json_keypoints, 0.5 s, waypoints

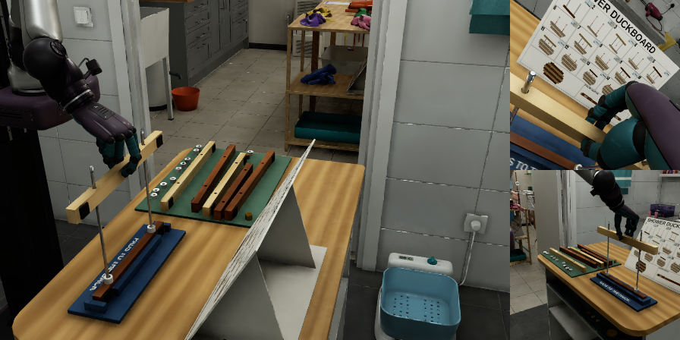R 500 -351 246, 1 1 -100, 100 -2 1, 13, tips 15 32 124, 24 60 125, 7 61 125, -10 43 56, -22 42 51. Base. Camera 1011 -1160 689, -26 86 -44, 96 28 0
{"arm": {"points": [498.7, -351.9, 365.6, 483.1, -350.6, 245.5, 516.1, -351.3, 245.8], "thumb": [15.4, 32.3, 124.1], "index": [23.9, 59.8, 125.3], "middle": [6.7, 60.8, 125.2], "ring": [-10.1, 42.6, 56.1], "little": [-21.8, 41.6, 51.0]}, "base": [0.0, 0.0, 0.000]}

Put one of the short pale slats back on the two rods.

{"arm": {"points": [498.4, -351.5, 251.7, 489.5, -350.4, 131.6, 509.5, -350.8, 131.8], "thumb": [18.9, 48.4, 119.1], "index": [21.9, 48.9, 121.3], "middle": [6.2, 54.0, 122.1], "ring": [-10.6, 42.1, 56.6], "little": [-21.3, 41.2, 51.3]}, "base": [0.0, 0.1, 0.000]}
